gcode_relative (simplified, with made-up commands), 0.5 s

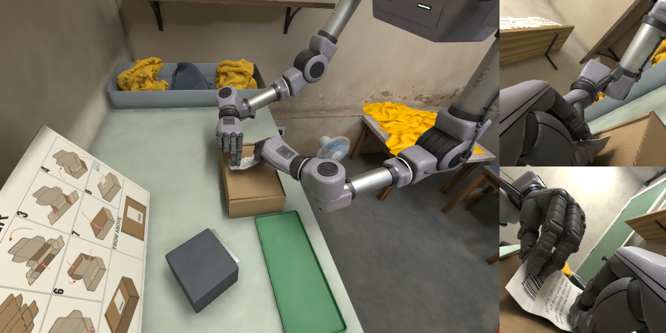R 503 61 91, 10 61 -79, 12 78 62, 0, tips 15 43 123, 21 50 126, 5 48 125, -11 40 62, -27 38 57. L 429 70 107, 33 -57 -75, -38 65 -66, 0, tips 16 -42 123, 21 -54 125, 5 -51 123, -12 -43 56, -28 -41 51. Base. Camera 628 547 566, -23 -68 -70, -96 26 7

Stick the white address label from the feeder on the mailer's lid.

T1 G91 G1 X-23.6 Y5.2 Z-8.5 A0.1 B0.1 C0.8 S0.0
T1 M100 (index) 0.7 3.4 1.3
T1 M100 (middle) 0.0 2.8 0.9
T1 M100 (ring) 0.1 -0.5 1.5
T2 G91 G1 X-5.0 Y7.4 Z1.9 A0.0 B0.0 C0.0 S4.6
T2 M100 (thumb) 0.1 7.5 0.6
T2 M100 (index) 0.2 -6.9 0.4
T2 M100 (middle) 0.0 -6.1 0.1
